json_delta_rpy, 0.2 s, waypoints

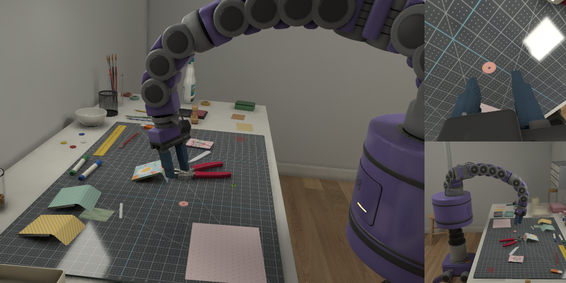R 582 -162 93, -24 1 -97, -60 -78 14, 40. Base. Camera 436 742 524, 6 -93 -35, -99 -9 7

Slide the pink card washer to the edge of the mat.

{"arm": {"position": {"x": -12.2, "y": 11.8, "z": -13.0}, "rotation": {"roll": 5.9, "pitch": 4.4, "yaw": 17.7}}, "base": {"forward": 0.1, "left": 0.1, "turn_left": 0.0}}
